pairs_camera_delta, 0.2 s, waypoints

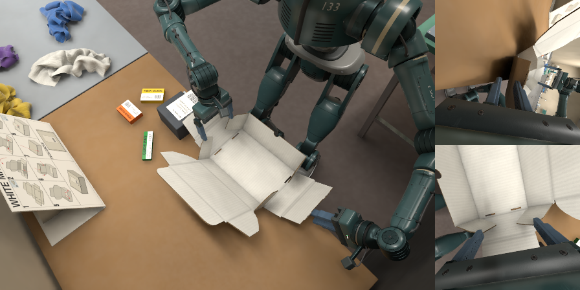R -1 -62 1065, 17 60 78, -72 62 -32, 107. L 277 202 932, -64 -14 75, -44 -73 -51, 26. Base. Camera 1001, -7 -48 -88

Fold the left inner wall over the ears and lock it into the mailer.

R: position x=+6 y=+1 z=+8 rotation rx=+1.1 ry=+0.8 rz=-1.0 grip=-7 | L: position x=+0 y=+1 z=+0 rotation rx=+0.1 ry=+0.1 rz=+0.0 | base forward=+0 left=+0 turn_left=+0.0
